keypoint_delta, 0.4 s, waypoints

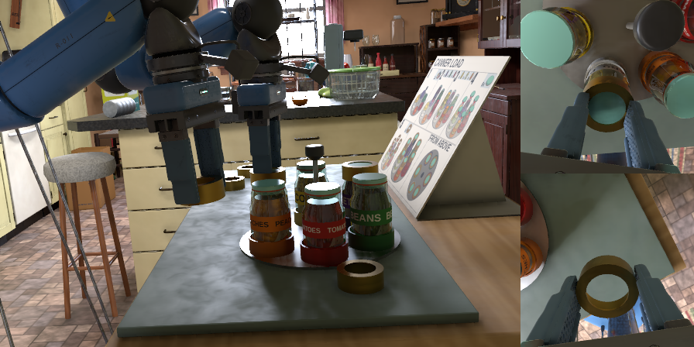R -80 142 634, 8 100 -1, -40 2 -92, 55. L 0 160 846, 0 100 0, -32 0 -95, 38. Base. Camera 290, -1 20 98, 100 7 0

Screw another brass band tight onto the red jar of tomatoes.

R545500524496501490502501509 L495482523516501461483501541 B501500500
